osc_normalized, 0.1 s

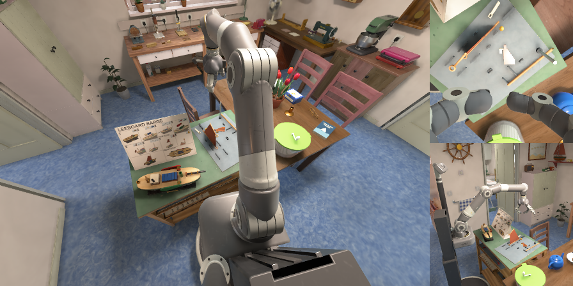R 717 9 392, 0 0 -100, 91 -42 0, 15, tips 0 -22 158, 30 125 157, 0 16 159, -30 124 157. Camera 11 142 870, 56 -11 -82, -20 -98 0

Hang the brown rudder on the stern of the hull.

[0.023, -0.020, -0.156, 0.002, -0.002, -0.009, 0.88, 0.000, 0.017, -0.004, 0.000, -0.014, 0.014, 0.000, -0.029, -0.011, 0.000, -0.008, 0.014]
